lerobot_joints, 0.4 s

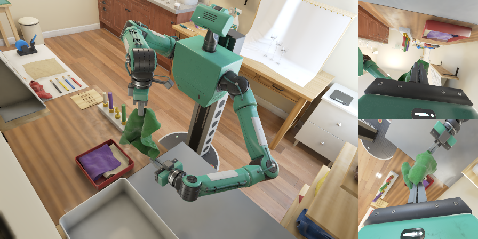R joints 118 -10 -94 50 117 -100 -77, 609 154 1182, 0 0 -100, 66 75 0, 2. L joints 46 55 -43 90 138 -69 104, 603 242 972, 1 -97 -24, 100 0 1, 2. Torso joints 576. Base. Camera 991 646 1727, -58 -46 -67, -71 69 14
{"right_j1.pos": 117.8, "right_j2.pos": -10.3, "right_j3.pos": -94.3, "right_j4.pos": 49.9, "right_j5.pos": 116.8, "right_j6.pos": -100.4, "right_j7.pos": -77.2, "right_grip.pos": 2, "left_j1.pos": 46.2, "left_j2.pos": 55.1, "left_j3.pos": -43.0, "left_j4.pos": 90.2, "left_j5.pos": 138.3, "left_j6.pos": -69.3, "left_j7.pos": 103.5, "left_grip.pos": 2, "t1.pos": 576.4, "forward.pos": 0.0, "left.pos": 0.0, "turn_left.pos": 0.0}

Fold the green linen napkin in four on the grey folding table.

{"right_j1.pos": 120.2, "right_j2.pos": -8.4, "right_j3.pos": -96.0, "right_j4.pos": 51.5, "right_j5.pos": 119.6, "right_j6.pos": -100.5, "right_j7.pos": -63.6, "right_grip.pos": 0, "left_j1.pos": 59.8, "left_j2.pos": 51.7, "left_j3.pos": -46.0, "left_j4.pos": 84.6, "left_j5.pos": 135.5, "left_j6.pos": -85.3, "left_j7.pos": 109.3, "left_grip.pos": 0, "t1.pos": 575.8, "forward.pos": -0.1, "left.pos": 0.0, "turn_left.pos": 0.0}
